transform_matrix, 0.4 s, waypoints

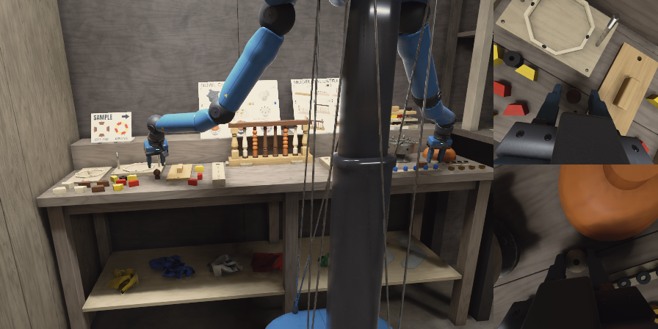R 481 -646 16, 31 -5 -95, -17 -98 0, 38. L 465 699 74, 47 17 -86, 34 -94 0, 48. Base. Camera -1044 427 478, 96 -9 -27, -10 -99 -3
right matrix: 0.936 -0.174 0.306 0.481 -0.165 -0.985 -0.054 -0.646 0.311 0.000 -0.951 0.016; gripper: 0.038
left matrix: 0.812 0.341 0.473 0.465 0.297 -0.940 0.167 0.699 0.502 0.005 -0.865 0.074; gripper: 0.048
base: 0.000 0.000 0.000

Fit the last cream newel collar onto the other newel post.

right matrix: 0.938 -0.166 0.305 0.484 -0.157 -0.986 -0.053 -0.635 0.310 0.002 -0.951 0.081; gripper: 0.029
left matrix: 0.813 0.341 0.473 0.467 0.297 -0.940 0.168 0.698 0.502 0.004 -0.865 0.074
